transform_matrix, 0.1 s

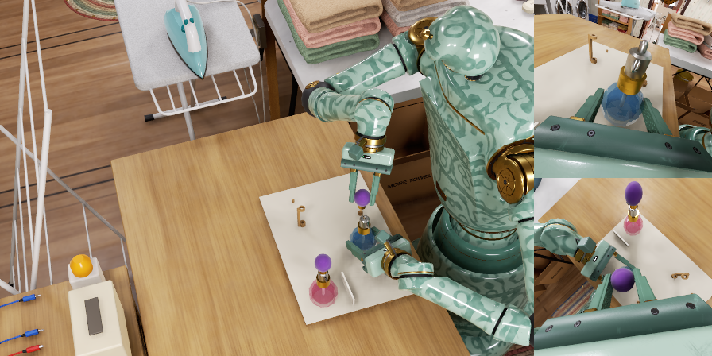R 421 96 187, 25 41 -88, 85 -52 1, 36. L 416 103 37, 23 -90 -38, -97 -25 0, 65. Camera 847 1086 1479, -14 -65 -75, -96 28 -6
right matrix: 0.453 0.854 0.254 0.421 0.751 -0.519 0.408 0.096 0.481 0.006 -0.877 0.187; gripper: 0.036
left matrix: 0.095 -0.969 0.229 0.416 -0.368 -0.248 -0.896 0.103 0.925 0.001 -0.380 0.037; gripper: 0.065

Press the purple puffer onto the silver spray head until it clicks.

right matrix: 0.434 0.867 0.244 0.416 0.759 -0.498 0.420 0.104 0.485 0.003 -0.874 0.170; gripper: 0.030
left matrix: 0.095 -0.969 0.229 0.416 -0.367 -0.248 -0.897 0.103 0.925 0.001 -0.379 0.037; gripper: 0.055
